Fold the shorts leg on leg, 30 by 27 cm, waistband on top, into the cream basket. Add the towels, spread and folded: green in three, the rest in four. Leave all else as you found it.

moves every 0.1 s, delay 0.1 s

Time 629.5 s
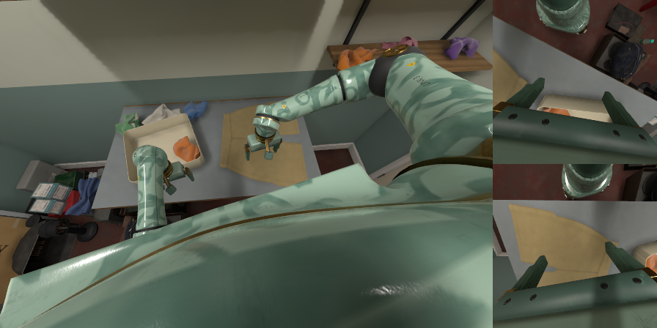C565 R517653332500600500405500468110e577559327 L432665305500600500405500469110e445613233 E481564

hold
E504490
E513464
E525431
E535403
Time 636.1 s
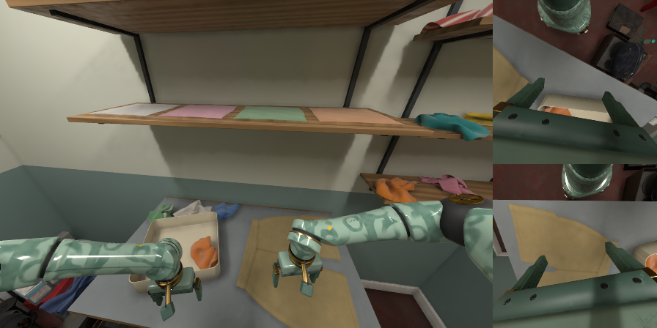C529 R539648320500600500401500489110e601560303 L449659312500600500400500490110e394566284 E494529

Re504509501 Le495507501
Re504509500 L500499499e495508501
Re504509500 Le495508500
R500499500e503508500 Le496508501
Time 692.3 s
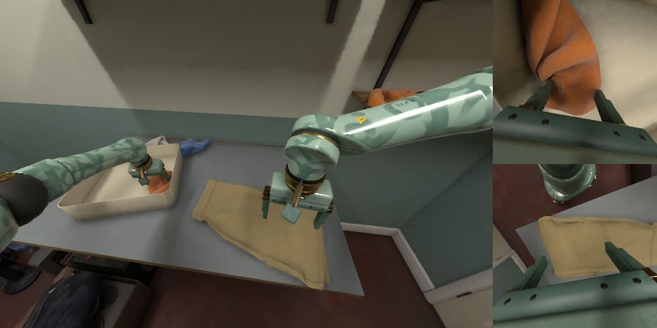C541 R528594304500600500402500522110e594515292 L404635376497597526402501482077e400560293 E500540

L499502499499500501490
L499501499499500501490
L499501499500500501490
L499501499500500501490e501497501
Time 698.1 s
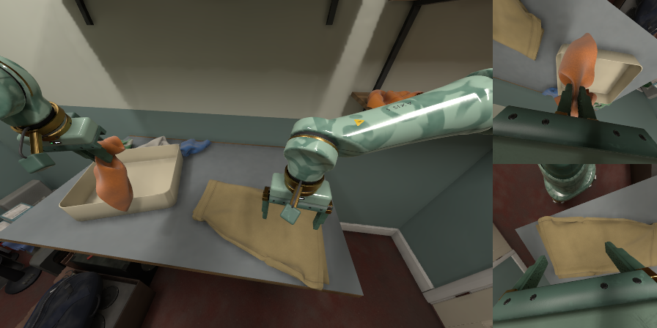C541 R528595304500600500402500522110e594515293 L411570333495591541401500489012e368534255 E500540

L528524481496501499500
L521526485496501499500
L511528491496501499500
L502529496497501499500
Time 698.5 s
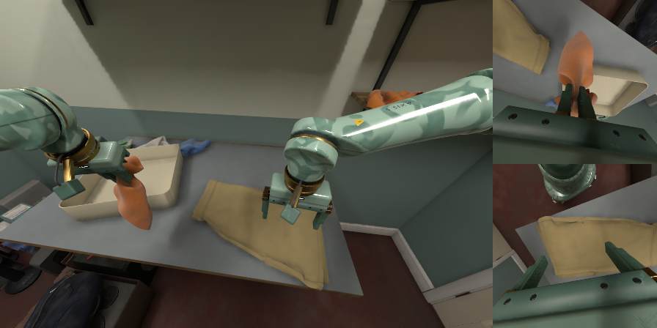C541 R528595304500600500402500522110e594515293 L423582325496594535401500489012e370535258 E500540

L493531499497500499500
L485533499497500499500
L479534500497501499500
L476535500497501499500
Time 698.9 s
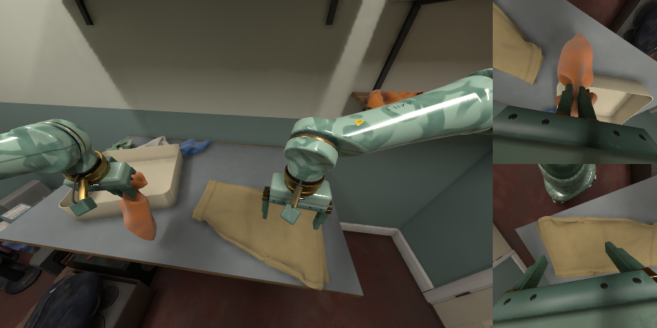C541 R528595304500600500402500522110e594515293 L419596324497595530401500489012e369539257 E500540

L476535500497500499500
L477533500497500500500
L478532500497500500500
L478532500497500500500
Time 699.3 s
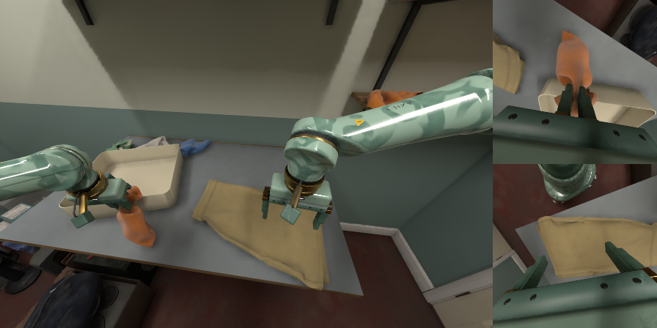C541 R528595304500600500402500522110e594515293 L409612324498597525401500489012e367545253 E500540

L477531500497501500500
L477531499498501499500e499505498
L476531499498500499500e500503501
L476528500497500500500e501505503
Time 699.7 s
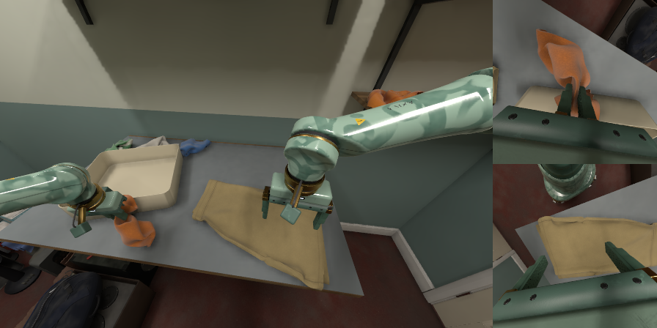C541 R528595304500600500402500522110e594515292 L398625324499598520401501489012e367547252 E500540

L482521500
L488514499499501500500
L494506499
hold
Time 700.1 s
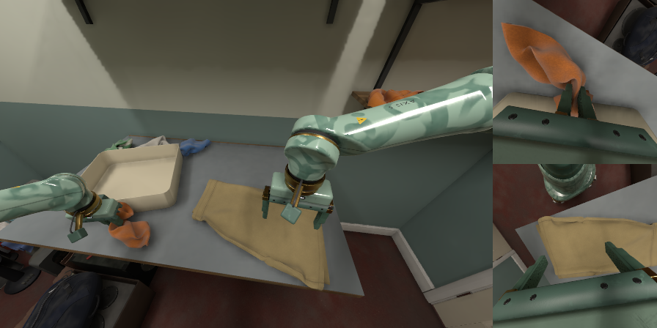C541 R528594304500600500402500522110e595515292 L391634324499598517401501490012e367549253 E500540

L500500500500500500500
hold
L500500499500500500540
L500499499500500500540
L501499500500500500532
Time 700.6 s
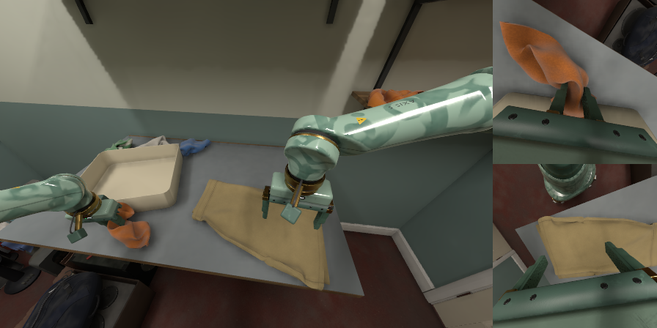C541 R528594304500600500402500522110e595515292 L391634324499598517401500489043e367549253 E500540

hold
hold
hold
L500498499
L500488499
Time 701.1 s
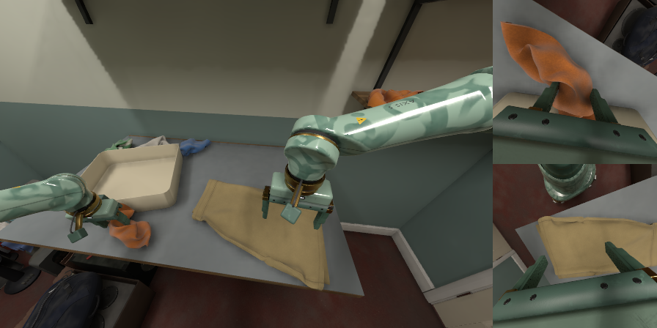C541 R528594304500600500402500522110e595515292 L391634324499598517401500489060e367549253 E500540

L500477500
L500467500
L501462500500501500500
L505463500498504500500
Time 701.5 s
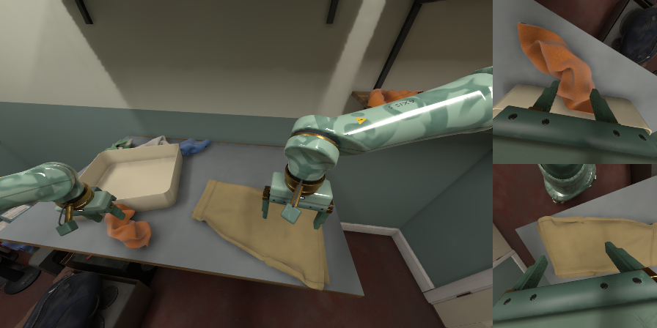C541 R528594304500600500402500522110e595515292 L391623324499598518401500490060e366547250 E500540

L511467501497508500500
L524471505496511500500
L536475508495513501500
L542481510495514501500e514487534
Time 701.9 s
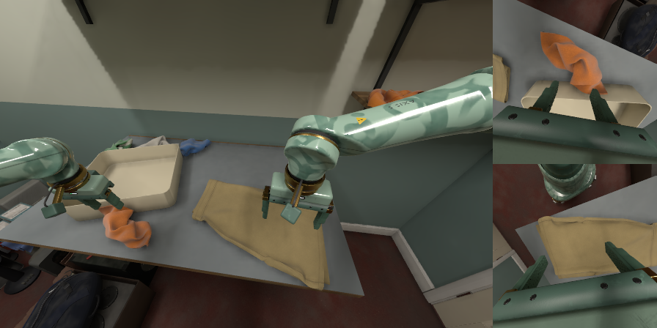C541 R528594304500600500402500522110e595515293 L399609326500599514400500502060e367544252 E500540

L542487510495514501500e516486534
L540491509496514501500
L539495509497515500500
L539496509498515500500
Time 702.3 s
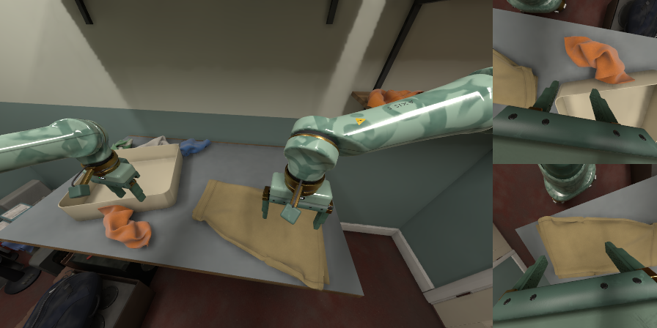C541 R528595304500600500402500522110e594515293 L417604330501600507403499524060e373539266 E500540

L540497509498515501500
L541497509498515501500
L541497510498515500500
L542498510498514500500
